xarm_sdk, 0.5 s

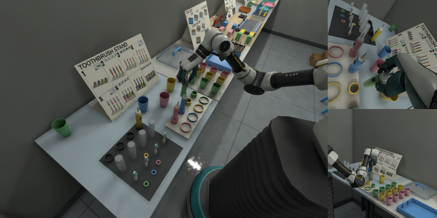R 506 -306 161, 1 1 -100, 80 60 2, 20, tips 15 29 124, 23 64 125, 5 64 124, -10 43 56, -22 42 51. Base. Camera 516 319 643, 9 -65 -76, -97 -22 8
arm.set_servo_cartesian([505.9, -305.9, 160.8, 178.9, -0.1, 126.6])
arm.set_gripper_position(179)
arm.move_thumb(14.6, 28.9, 124.1)
arm.move_index(23.4, 64.3, 125.3)
arm.move_middle(5.4, 64.0, 124.5)
arm.move_ring(-10.1, 43.0, 56.0)
arm.move_little(-21.8, 41.8, 51.2)
base.move(0.0, 0.0, 0.0)

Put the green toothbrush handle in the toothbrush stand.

arm.set_servo_cartesian([458.4, -353.3, 172.9, 179.1, -0.6, 128.1])
arm.set_gripper_position(48)
arm.move_thumb(16.0, 46.1, 119.1)
arm.move_index(22.2, 55.6, 122.6)
arm.move_middle(5.3, 55.5, 120.9)
arm.move_ring(-10.2, 43.3, 55.8)
arm.move_little(-21.1, 41.0, 51.6)
base.move(0.0, 0.1, 0.0)
